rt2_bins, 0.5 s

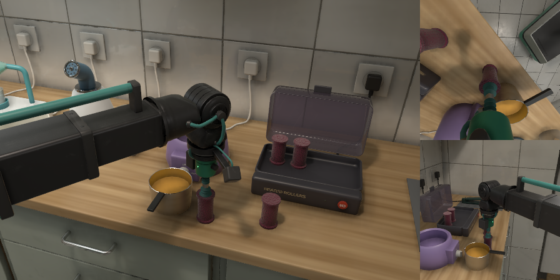R 587 -405 63, 0 0 -100, -87 49 0, 0. Camera 1 -596 555, 82 26 -51, 31 -95 1

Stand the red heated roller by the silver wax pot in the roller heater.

0 134 120 173 128 128 128 255
